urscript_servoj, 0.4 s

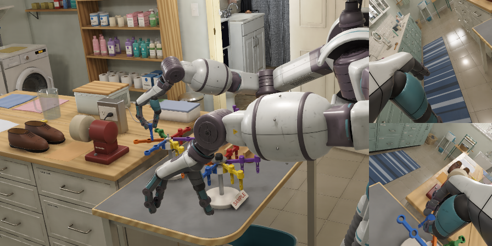R joints 66 28 -47 89 35 -82 38, 826 -115 265, -1 1 -100, 100 6 0, 11, tips 22 41 153, 34 71 155, 8 73 154. L joints 84 113 -80 123 84 -46 15, 423 600 336, 0 0 -100, -100 0 0, 119, tips 21 14 152, 30 -130 154, 6 -130 154. Torso joints 555. Base. Camera 2 1582 952, 35 -87 -35, -94 -33 -9
servoj([1.1538, 0.4856, -0.8245, 1.5598, 0.6073, -1.4364, 0.6565]) # right
rq_move(232) # right
set_thumb([0.022, 0.041, 0.153]) # right
set_index([0.034, 0.071, 0.155]) # right
set_middle([0.008, 0.073, 0.154]) # right
servoj([1.4633, 1.9704, -1.4003, 2.1470, 1.4581, -0.8026, 0.2545]) # left
rq_move(0) # left
set_thumb([0.021, 0.014, 0.152]) # left
set_index([0.030, -0.130, 0.154]) # left
set_middle([0.006, -0.130, 0.154]) # left
set_torso([0.555])
set_base([0.000, 0.000, 0.0000])

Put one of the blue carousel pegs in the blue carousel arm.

servoj([1.1374, 0.5016, -0.8629, 1.5990, 0.5630, -1.4357, 0.6850]) # right
rq_move(255) # right
set_thumb([0.023, 0.052, 0.150]) # right
set_index([0.032, 0.065, 0.153]) # right
set_middle([0.008, 0.067, 0.152]) # right
servoj([1.4642, 1.9711, -1.3987, 2.1477, 1.4590, -0.8031, 0.2545]) # left
set_base([0.000, 0.000, 0.0003])
